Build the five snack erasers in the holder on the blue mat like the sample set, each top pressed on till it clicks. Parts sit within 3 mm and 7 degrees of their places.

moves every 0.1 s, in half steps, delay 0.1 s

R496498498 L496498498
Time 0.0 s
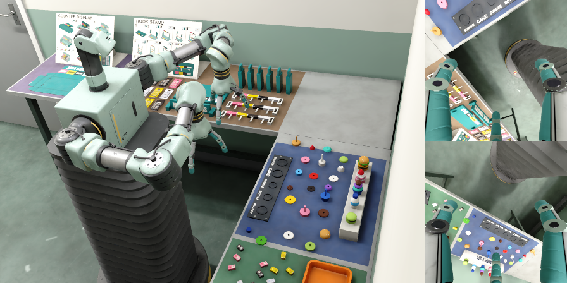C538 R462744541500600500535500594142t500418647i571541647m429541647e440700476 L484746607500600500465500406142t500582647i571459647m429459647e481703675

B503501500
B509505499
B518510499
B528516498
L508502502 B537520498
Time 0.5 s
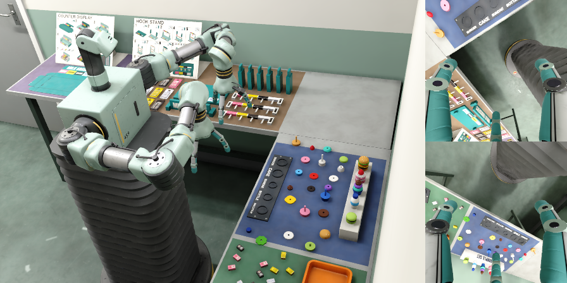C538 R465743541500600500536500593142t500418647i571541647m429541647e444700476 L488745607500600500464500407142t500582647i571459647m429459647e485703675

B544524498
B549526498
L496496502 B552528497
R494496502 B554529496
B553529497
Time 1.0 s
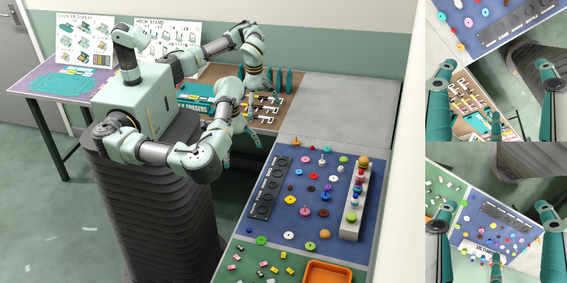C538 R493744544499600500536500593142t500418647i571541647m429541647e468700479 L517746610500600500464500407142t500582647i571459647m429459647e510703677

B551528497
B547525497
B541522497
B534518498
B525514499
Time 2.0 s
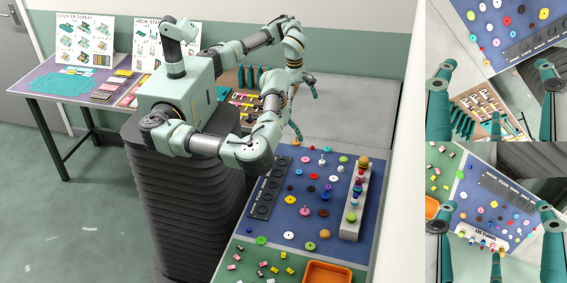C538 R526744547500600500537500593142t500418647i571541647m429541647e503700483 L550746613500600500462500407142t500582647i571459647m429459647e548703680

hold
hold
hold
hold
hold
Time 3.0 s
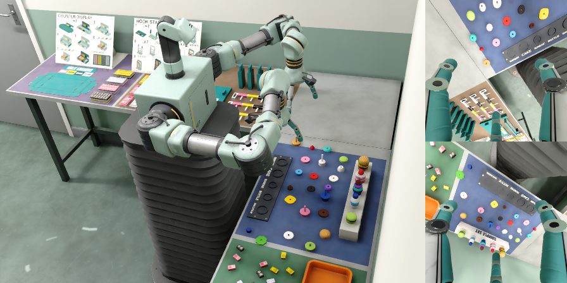C538 R526744547500600500538500593142t500418647i571541647m429541647e503700483 L550746612500600500462500407142t500582647i571459647m429459647e548703681

hold
hold
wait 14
R502498494500496500500t500505500i496498500m504498500 L496498500500492500500t500495500i495503500m504503500
R506498490500492498500t500512500i490494500m510494500 L496498500500484500500t500488500i489506500m511506500
R516498482500488498500t500511500i490494500m510494500 L496498498500472498500t500488500i490506500m510506500
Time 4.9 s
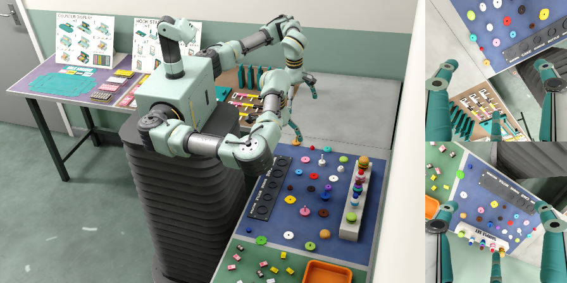C538 R526744547500600500536500593141t500422647i568539647m432539647e503700483 L550746613500600500465500406141t500578647i567461647m432461647e548703681

R523498477500484498500t500509499i491495499m509495499 L496496498500464498500t500491500i491505500m509505500
R531500469500478500500t500506500i491495500m509495500 L496496498500452500500t500494500i490506500m510505500
R535502465500472500500t500505500i490494500m510494500 L498496500500442500500t500495500i490506500m510506500
R539510463500470500500t500506500i490494500m510494500 L498498498500436500500t500495500i491506500m509506500
R539518463500470500500t500507500i490494500m510494500 L498498498502434500500t500493500i490506500m509506500
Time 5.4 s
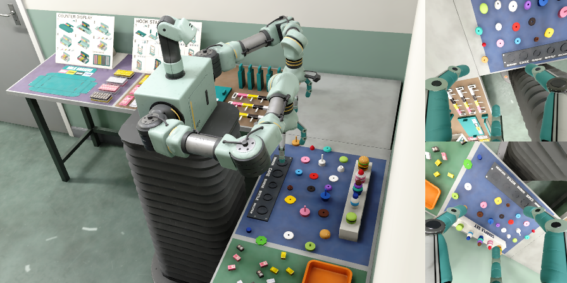C538 R533744541500600500521500598106t500436647i552530647m448530647e501698480 L550746613500600500498500400106t500564647i551471647m449470647e548705680

R535528465500474500500t500508500i490494500m510494500 L496498498500434500500t500492500i490505500m510506500
R531536469500476500500t500508500i490494498m510494498 L496498500500434500500t500492499i490505498m510505499
R527542473500480498500t500508500i490494494m510494494 L496500500500434500500t500492500i490506494m510506495
R523548477500482498500t500508500i490494490m510494490 L496502500500432500500t500491500i490506490m511506490
R521550481500484498500t500508500i489494488m511494488 L498502498500432500500t500491500i490506488m511506487
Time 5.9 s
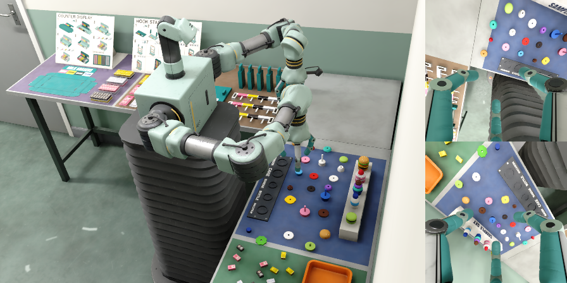C538 R541752534500600500502500600073t500448647i535520643m465520643e500700478 L550746613500600500547500412073t500552647i535480643m464479644e549707680

R516552482500486500500t500512494i496498494m504498494 L496504498500432500500t500488494i496502494m504502494
R514554484500488500500t500512491i497498496m503498496 L496506498500434500500t500488490i497502496m503502496
R512556486500490500500t500511488i498499498m502499498e502522500 L496508500500434500500t500488488e504526490
R508558490500492498500t500510494e502540500 L498510500502434500500t500492496i496502497m504502497e504526492
R506556490500494498500t500507501i492495496m508495496e502544500 L498512500502432500500t500494502i490505495m509505495e502516496
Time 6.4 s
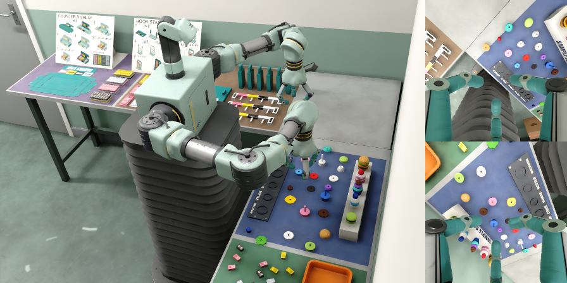C538 R545765531499600500492500600048t500466636i527515633m473515633e500707477 L550748613500600500585500447048t500533636i527484633m473484633e549712679

R504556492500494498500t500498502i499500500m501500500 L498514498500432498500t500503503i501500500m500500499
R506556492t500500496 L496518498500432498500t500500495i503499501m497498501
R504558494500496500500t500501496i500500501m500500501 L496522498500434500500t500500495e500522498
R502558496t500505497i493496497m507496497 L496528500500434500500i502499501m498499501e498520500
R500558496500496500500t500499500i501500500m499500500 L498534500500432500500t500500499
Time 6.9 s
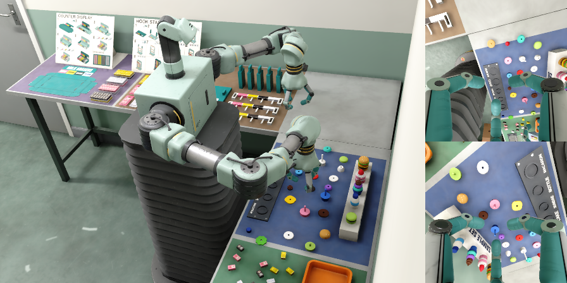C538 R547778529500600500488500599041t500470634i524514632m476514632e500716477 L550753612500600500600500496045t500531634i526485632m473485632e549716678

R500558496t500499499 L498540500500432500500e496530500
R500558496i505503502m495503502 L496554500500432500500e494536502
R500558498 L496568498500436500500
R498556498 L496580498500444498500
R498550498 L498586498500456498500
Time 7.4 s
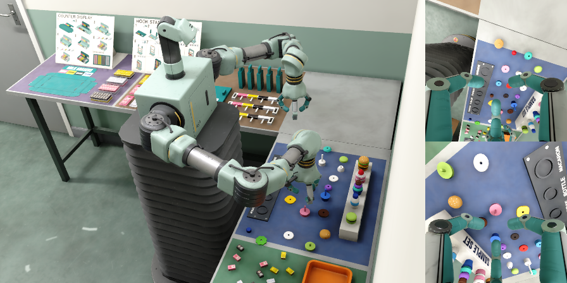C538 R548791529500600500487500599044t500470632i526515633m474515633e499724478 L550765613500600500589500546046t500531633i527485633m473485632e548723680

R498544498 L498582500500470498500
R498538500 L496572500500484500500
R498530500 L496558500500492500500
R496522500 L498544500
R496514498 L498530498
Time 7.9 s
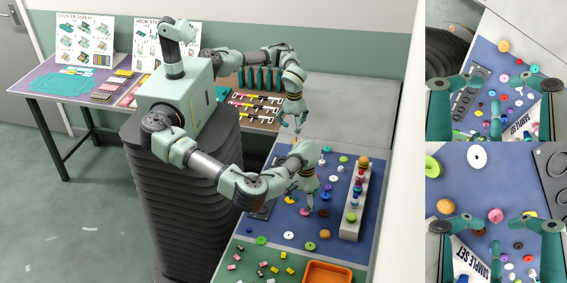C538 R548801529500600500487500599044t500470632i526515633m474515633e499731479 L550782613500600500579500561046t500531633i527485633m473485632e545735681

R496508498 L498516498
R498502498
hold
R498498500 L496498500
hold
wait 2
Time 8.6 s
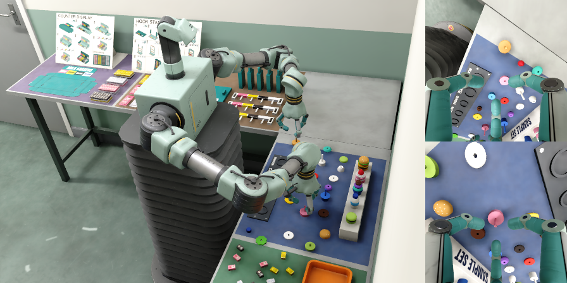C538 R548803529500600500487500599044t500470632i526515633m474515633e499732479 L550785613500600500579500561046t500531633i527485633m473485632e544737681

hold
R496496498 L496496498
L496494498
R496494498
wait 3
R496508500
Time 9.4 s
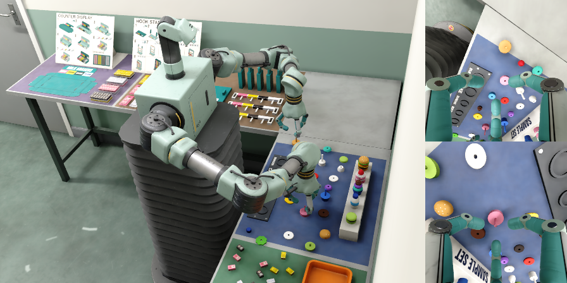C538 R548802529500600500487500599044t500470632i526515633m474515633e499732479 L550785612500600500579500561046t500531633i527485633m473485632e544737681

R498518500
R498532500
R498538500
R496538500
R496530500
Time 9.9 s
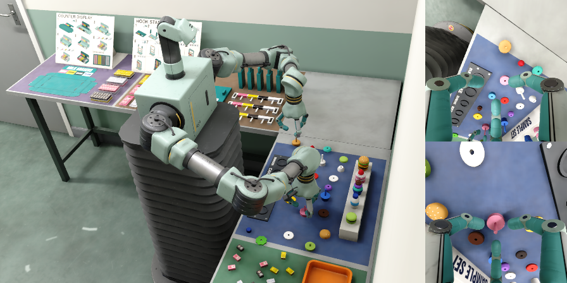C538 R548808529500600500487500599044t500470632i526515633m474515633e498735480 L550785612500600500579500561046t500531633i527485633m473485632e544737681

R498520500
R498512500
hold
hold
hold
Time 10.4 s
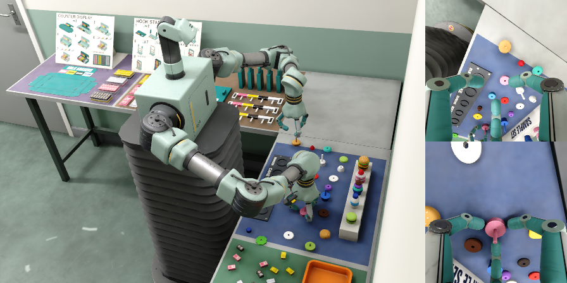C538 R548813529500600500487500599044t500470632i526515633m474515633e498739481 L550785612500600500579500561046t500531633i527485633m473485632e544737681

Rt500502500i496498500m504498500
Rt500503500i496497500m504497500
Rt500504500i496497500m504497500
Rt500505500i496497500m504497500
Rt500504500i495498500m505498500
Rt500504500i495498500m505498500
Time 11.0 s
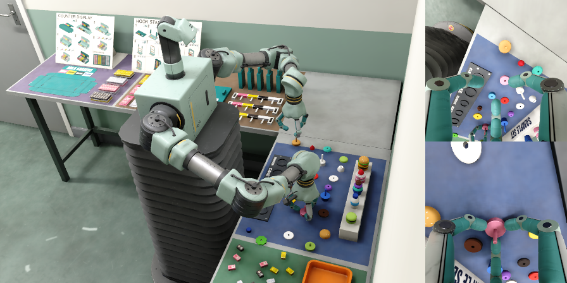C538 R548812529500600500487500599032t500475632i521512633m479512633e498739481 L550785612500600500579500561046t500531633i527485633m473485632e544737681

Rt500498500i498499500m502499500
Rt500502498i495497497m505497497
hold
Rt500505498i494497497m506497497
Ri494496497m506496497
Rt500506497i493496496m507496496
Rt500507497i492495495m508495495
hold
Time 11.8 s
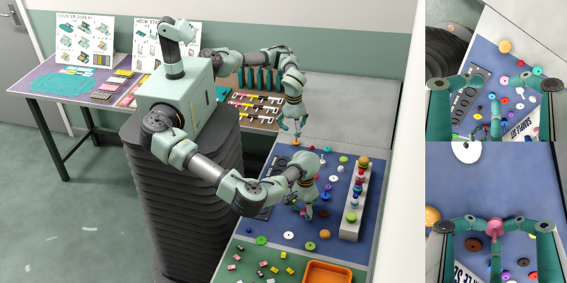C538 R548812529500600500487500599029t500475633i519511633m481511633e498738481 L550785612500600500579500561046t500531633i527485633m473485632e544737681

Rt500508496i491494494m509495494
Ri490494494m510494494
L498496498t500497500i496502500m503502500
R498492500t500509495i489493493m511493493 L504496492500498500500t500496500m504502500
R496482504t500510495i488493492m512493492 L512496484500496500500
R491468520 L525498475500492500500t500497499i498501499m502501499
R483458542t500511494i487492491m514492491 L537498467500488500500t500494498i494503497m506503497
R472458573t500512494i486491491 L549500457500484500500t500499500i500500501m500500501
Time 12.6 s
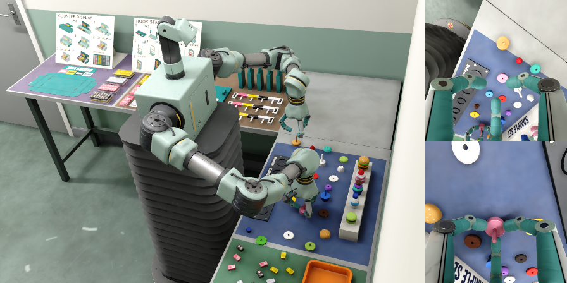C538 R547809531500600500487500599029t500475633i519511633m481511633e498737481 L553785610500600500577500564037t500526632i523487632m477487632e545737679

R461466599t500512493i485491490m515491490 L559502450500480498500i501499501e527496447
R453476623 L565508444500478498500m498499502e530494439
R448482637t500513493i484490489m516490489 L565514444500478498500
R448490639t500514492i483490488m517490488 L559526448500482500500
R451492633 L551534455500484500500e515510446
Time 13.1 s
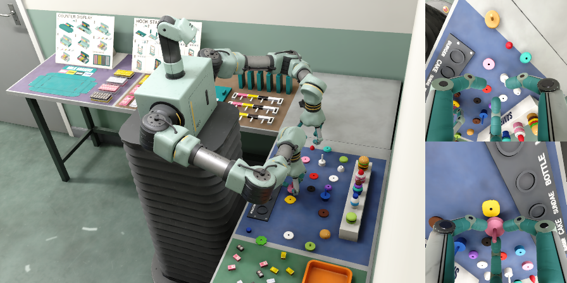C538 R538803555500600500487500599029t500475633i519511633m481511633e505736491 L567787598500600500566500575036t500526633i522487632m478487633e551737667

R457494615t500515491i482489487m518489487 L537540467500488498500e509512460
R461496599 L525542477500492498500e503516472
R470498577 L510540486500496498500e498522482
R474500561 L504534492
R483502540 L500524496
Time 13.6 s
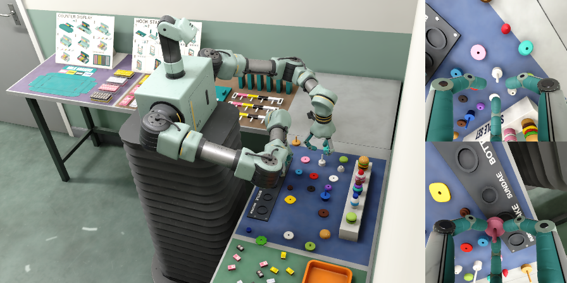C538 R530803579500600500487500599029t500475633i518511633m481511633e512739510 L574796592500600501561500579036t500526633i523487633m477487633e553740659

R489504524 L498512498
R494502510 L498504498
hold
hold
hold
R498504498 L496510500
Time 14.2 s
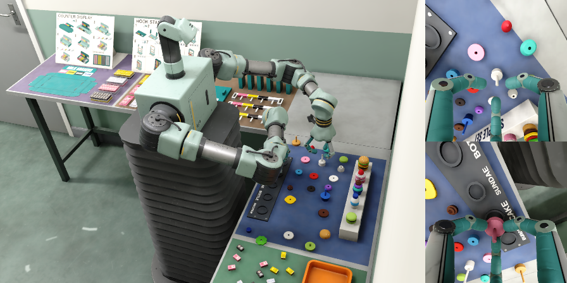C538 R529804583500600500487500599029t500475633i518511633m481511633e513741515 L575799592500600501561500580036t500526633i523487633m478487633e552742658

R500510498 L498524500
R500520498 L498542500e492522496
R500524498 L498550500e494518496
R498524498 L498550500e494516496
R498520500 L498542500
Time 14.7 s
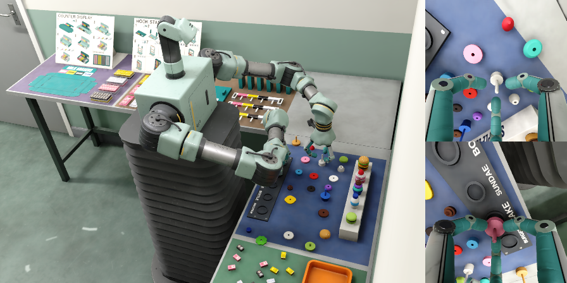C538 R529807583500600500487500599029t500475633i518511633m481511633e512743515 L575806592500600500561500579036t500526633i523487633m477487633e551745658

R498512500 L498528498
R498508500 L498518498
hold
hold
hold
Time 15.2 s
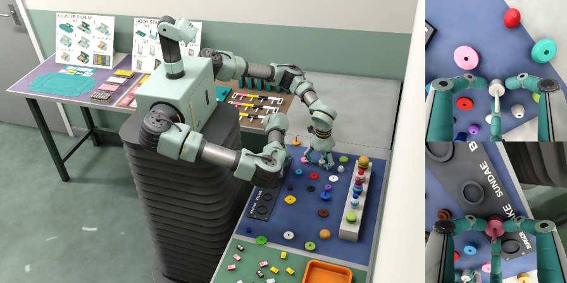C538 R529811583500600500487500599029t500475633i518511633m481511633e511745515 L575813592500600501561500579036t500526633i523487633m477487633e550748657

Lt500495500i497502500m504502500
R496500498 Lt500494500i496503500m505503500
Lt500495500i496503500
Lt500497500i496502500m505503500
Lt500497500i496502500m505503500
Lt500502500i496502500m500500499
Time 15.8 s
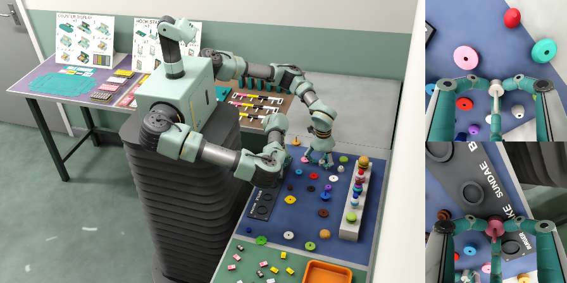C538 R529811583500600500487500599029t500475633i518511633m481511633e511745515 L575813592500600500561500579025t500520633i518490633m482489633e550748657

R498498500 Lt500499498i496502498m504503497
Lt500493495i490505493m511507492
Lt500490494i488506491m514508490
Rt500512493i486491491m514492491 Li489506492m513507491
R498498500500498500500t500504498i495497498m505497498 Lt500492496m513507492
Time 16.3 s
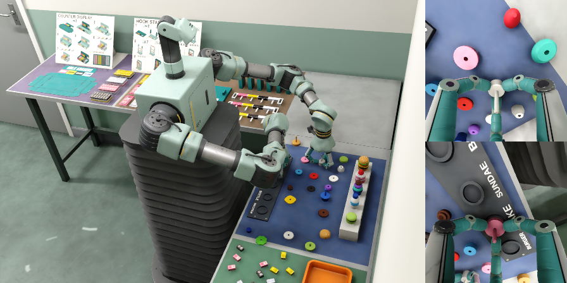C538 R529811583500600500487500599029t500475633i518511633m481511633e511745515 L575813592500600501561500580022t500519632i516491632m484491632e550748657

Rt500499500i501500500m499500500
Rt500498500i502501500m498501500
Rt500496500i503502500m497502500
R498490498t500494500i506504500m494504500
R498482496t500496500i506504500m494504500
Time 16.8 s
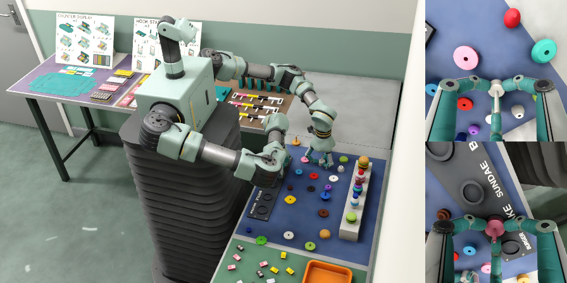C538 R529811583500600500486500599033t500473633i520512633m480512633e512745516 L575813592500600500561500580021t500519632i516491632m484491632e550748657

R498466486500502498500
R501456472
R510458440500506500500t500501500
R516470406500508500500i500500499
R521484375500510500500 L496490498
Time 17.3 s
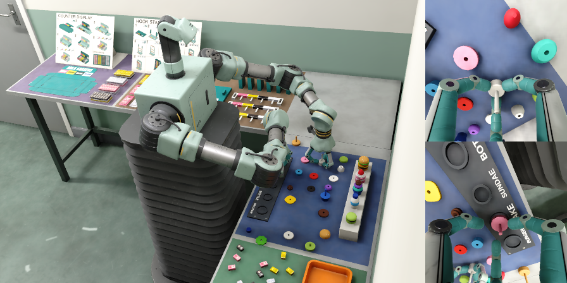C538 R530804579500600500487500599045t500469633i526515633m474515633e512741511 L575813592500600500561500580021t500519632i516491632m484491632e550748657

R522492357500512500500 L492480496
R524496349500512500500 L476468485500502500500
R524496347500512500500 L457464473500504500500
R526498349500512500500 L431466454500508500500
R526500349500512500500 L410470438500512500500e513494456
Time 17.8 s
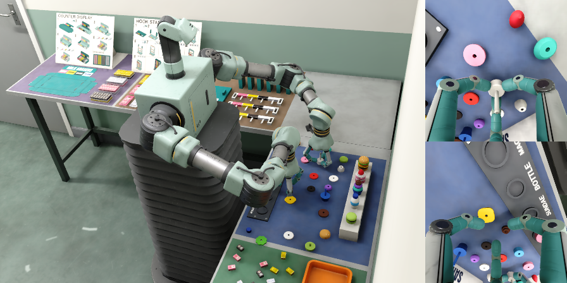C538 R535803548500600500496500600044t500470633i526515632m474515633e502737486 L572809590500600500561500579021t500519632i516491632m484491632e551746657

R526500349500512500500 L390478423500514500500e516494436
R524500349500512500500 L376482415500516500500e516494420
R524502355500512500500 L370488409500516500500e514496404
R522504365498512500500 L368490411500516500500e509500392
R519504382498510498500 L374494415500516502500e503496384
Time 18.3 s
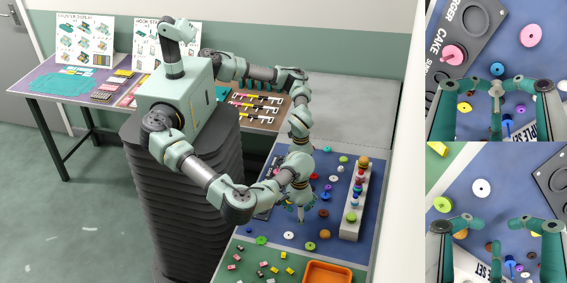C538 R541803515500600501505499600044t500470633i526515632m474515633e489733469 L548804573501600500569499572021t500519632i516491632m484491632e554745643

R517504400498508498500 L384494421500514502500e495500388
R512506422500506500500 L398496431500512502500e491498398
R510508440500506500500 L411498442500510500500e490492410
R505508464 L429500454498510500500e488494426
R502508482 L445500465498508500500
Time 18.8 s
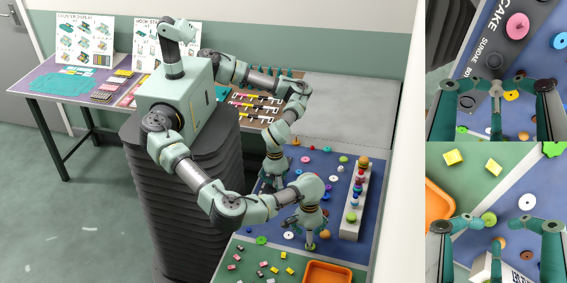C538 R545805493500600501512499599044t500470633i526515632m474515633e483732463 L524804556500600501576499564021t500519632i516491632m484491632e553744619

R500504494 L463502479
L478504489
L490502496
Li490507493m512507492
hold
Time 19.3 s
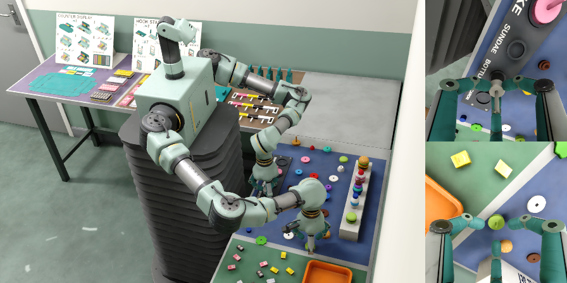C538 R546807490500600500513499599044t500470633i526515632m474515633e482732463 L515805550500600500579500562021t500519632i516491632m484491632e551745611

hold
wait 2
R498498504 L500498504
R500498506 L500498506
hold
hold
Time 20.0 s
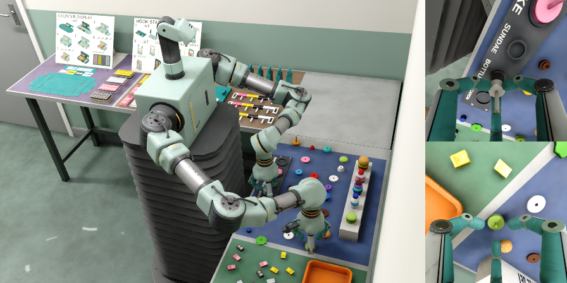C538 R546807490500600500512500599044t500470633i526515632m474515633e482732463 L516805551500600500579500562021t500519632i516492632m484491632e551745611

hold
R498506504m500499499 L502508504
R498514504 L502520504
R498524504 L502530504
R500524502 L500528502500502500500e498508502
R500518502 L500522502e500500500
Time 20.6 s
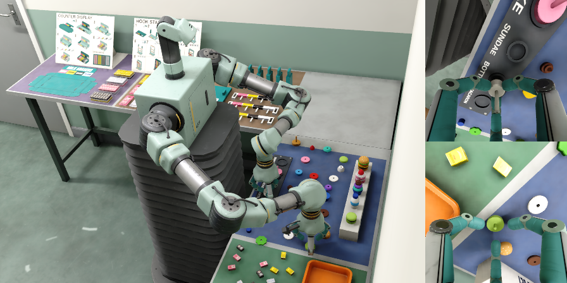C538 R546809490500600500513500599044t500470633i526515632m474514632e482734464 L516808551500600500579500562021t500519632i516492632m484491632e550747612

R498510502 L500514502e502492498
R498504502 L500506502e502494500
hold
hold
hold
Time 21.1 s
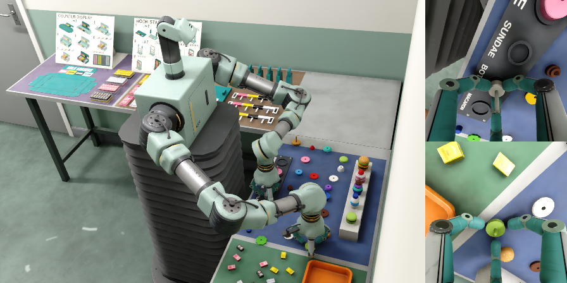C538 R546812490500600500513500599044t500470633i526515632m474514632e482736464 L516812551500600500579500561021t500519632i516492632m484491632e551746611

Rt500506499i497498500m504499500 L498498502
Ri496497500m504498500 L498500502
Rm504498500
Rt500503500i496498500m504498500
Ri496498500m504498500 Lt500491495i488507491m513509491
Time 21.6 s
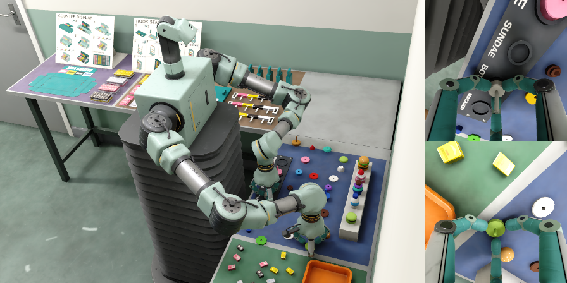C538 R546812490500600500512500599034t500476632i522513632m478513632e482736465 L516812551500600500579500561021t500519632i516492632m484491632e550746611

Rt500502500i496498500m504498500 Lt500489494i486508490m514510490
Rt500503500i496498500m504498500 Lt500488493i484509488m516510488
Rt500503500i496498500m504498500
Rt500501499i497498498m503498498
Rt500506496i490494493m510494493 Lt500491495i488507492m512508492
R498492502t500511492i484490487m516490487 Lt500497499i496503498m505503498
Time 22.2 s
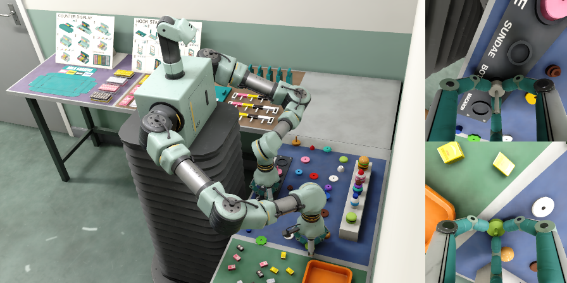C538 R546812490500600500513500599027t500478633i518511633m482511633e482736464 L516812551500600500579500561021t500519632i516492631m484491632e550746611

R498484504t500513492i482490487m517490487 Lt500501500i501500500m499500500
R492472512 Lt500502500i502499500m498499500
R481466524500496500500 L500498502t500503500i503498500m497498500
R467464541500494500500 L500492502t500504500i503498500m497498500
R455468557500490500500 L500480502t500505500i504497500m495497500
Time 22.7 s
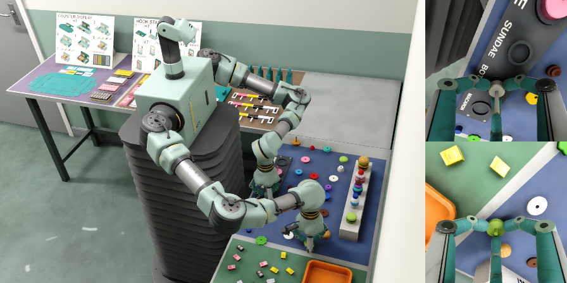C538 R545809492500600500512500599027t500478633i518511633m482511633e482734463 L516812551500600500579500561026t500522632i518491632m482490632e550746611

R442474571500488500500 L498456504t500503500
R436480578500486500500 L504438508500496500500i502498501
R432486584500486500500 L525428527500482500500m499499500
R430490586500486502500 L555432551500466500500
R430492588500486502500 L588452580500448500500
